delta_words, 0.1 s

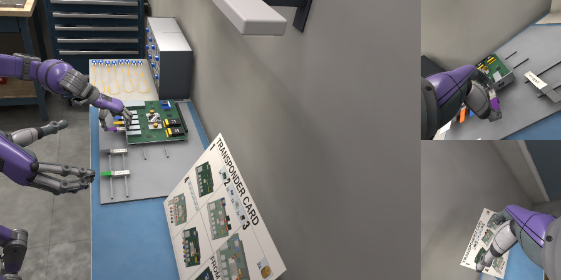R -196 401 453, 72 27 65, 57 30 -76, 96, tips 15 -12 123, 21 106 124, 4 106 125, -13 107 122. L -263 764 1012, 11 99 3, -96 12 -27, 60, tips 15 -9 124, 23 -84 125, 6 -84 125, -10 -40 65. Base. Camera 815, 7 61 79, 99 -11 0

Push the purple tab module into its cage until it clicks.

R right 0 L right 1 down 2 away 1 tipaway 0 close 60t507436473i498531493m499529491r500500497 B500500500
